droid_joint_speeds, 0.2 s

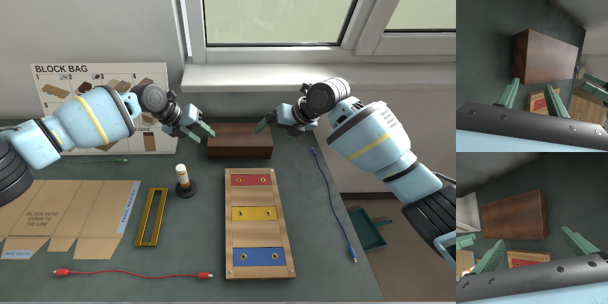R joints 77 25 -44 80 59 -79 31, 644 -146 118, 32 38 -87, 13 -92 -36, 110. L joints 98 26 -84 68 100 -54 29, 642 75 106, 18 -57 -80, -12 -82 56, 50. Torso joints 434. Base. Head 0 49. Camera 177 0 562, 66 0 -75, 0 -100 0

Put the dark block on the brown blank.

[0.10, -0.26, -0.05, -0.65, -0.04, 0.24, -0.32, 0.28, -0.09, -0.41, 0.14, -0.84, 0.14, -0.12, -0.53, 0.54, 0.000, 0.000, 0.000, 0.00, 0.00, 0.00]
